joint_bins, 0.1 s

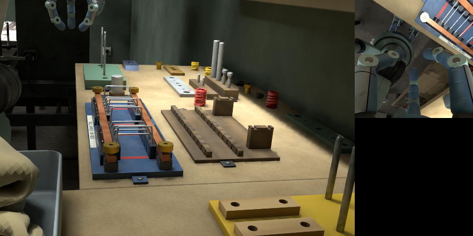R joints 11 -43 114 2 96 78, 176 -17 206, 0 0 -100, 3 -100 0, 36, tips 0 -26 146, 23 13 147, -22 13 146. Torso joints 21. Base. Camera 171 -1050 304, 25 92 -30, 97 -24 7

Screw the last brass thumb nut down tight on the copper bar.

done
